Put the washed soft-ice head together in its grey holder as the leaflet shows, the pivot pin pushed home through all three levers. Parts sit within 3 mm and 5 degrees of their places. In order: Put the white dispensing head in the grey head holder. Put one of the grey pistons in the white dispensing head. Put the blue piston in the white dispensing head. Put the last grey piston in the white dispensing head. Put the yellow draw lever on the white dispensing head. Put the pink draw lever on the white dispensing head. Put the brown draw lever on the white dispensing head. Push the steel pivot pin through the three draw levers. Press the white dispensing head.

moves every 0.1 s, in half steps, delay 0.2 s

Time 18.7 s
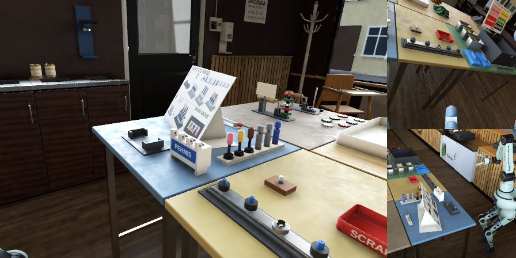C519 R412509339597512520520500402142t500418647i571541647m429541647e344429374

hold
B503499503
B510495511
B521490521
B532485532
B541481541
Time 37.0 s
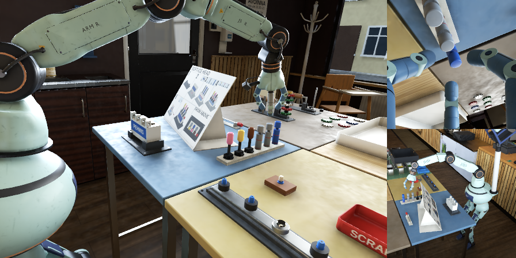C519 R572557471519594529519467593042t500471647i525514647m475514646e482481422

R500514500
hold
R500500500
hold
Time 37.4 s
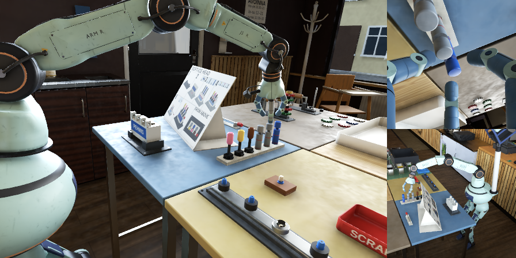C519 R573562473519593530519467592042t500471647i525514647m475514646e483483422

R500502500
R500512496
R499522493
R500532496
R501536498
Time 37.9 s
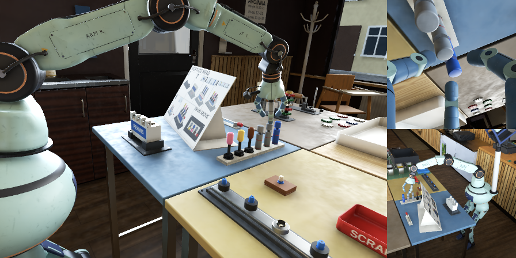C519 R573563472519593530519466592042t500471647i525514647m475514646e483483422

R501530498
R500522500
R500512500
hold
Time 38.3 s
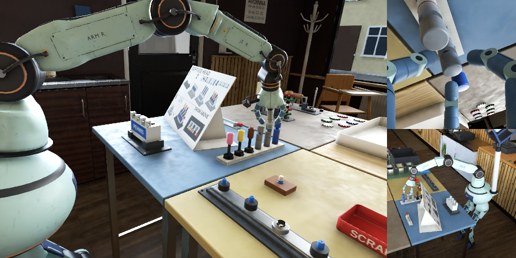C519 R573570472519593530519466592042t500471647i525514647m475514646e484486422

hold
Rt500505500i495497500m504498500
hold
Rt500505500i495497500m504498500
Rt500505500i495497500m504498500
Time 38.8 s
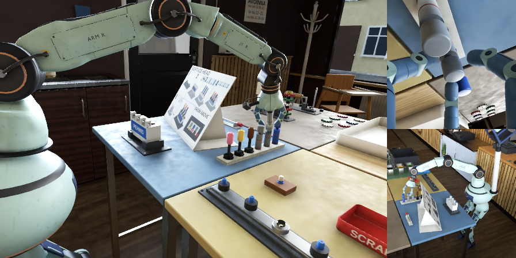C519 R573571472519593530519466592040t500472647i524514647m476514646e484486422

Rt500505500i495497500m504498500
Rt500505500i495497500m504498500
Rt500505500i495497500m504497500
Rt500505500i495497499m504497500
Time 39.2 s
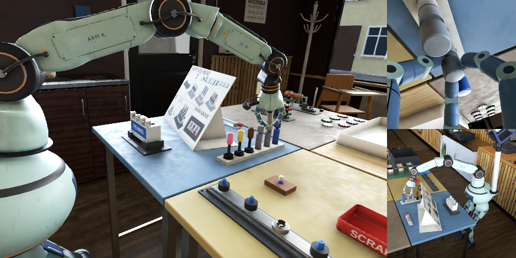C519 R573571472519593530519466592027t500479647i518510647m481512646e484486422

Rt500506497i491495495m508495496
Rt500519489i475486482m524486484
Rt500530480i463479468m536479470
Rt500532477i461478463m538479465
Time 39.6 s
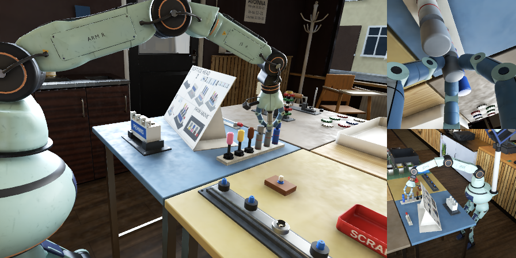C519 R573571472519593530519467592019t500483646i514508646m484509646e484486422

R500498500t500531478m538479466
R500486500t500530479i462477464
R502474501t500529480
R502470501
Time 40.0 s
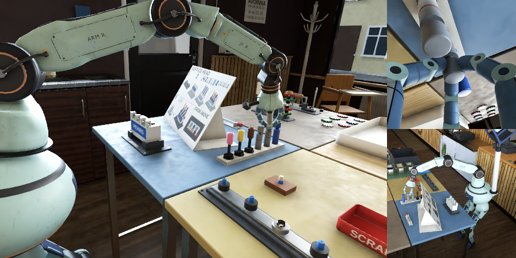C519 R573570472519594530519467592017t500485645i514509646m484509645e484486422

R500470500
R500480500
hold
R500500500
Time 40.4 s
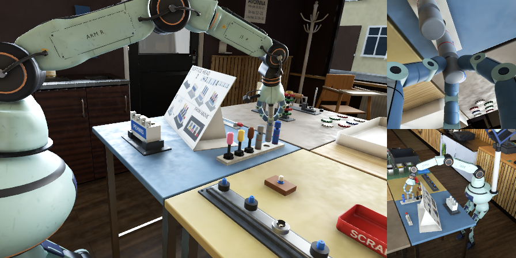C519 R573564472519593530519466592017t500485645i514508646m485509645e483483422

hold
R500496500
R500480500
R500458500
R497436496500496500500m538480467
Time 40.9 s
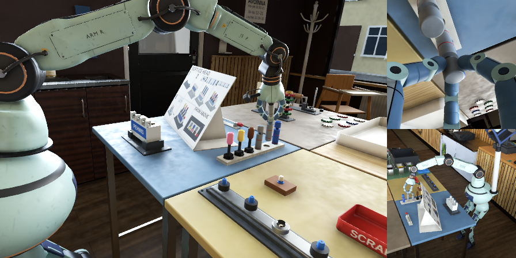C519 R573564472519593530519466592017t500485645i514508646m485509645e483483422

R492418494500492500500
R484404488500486500500
R474400481500480500500
R457410469499476502500
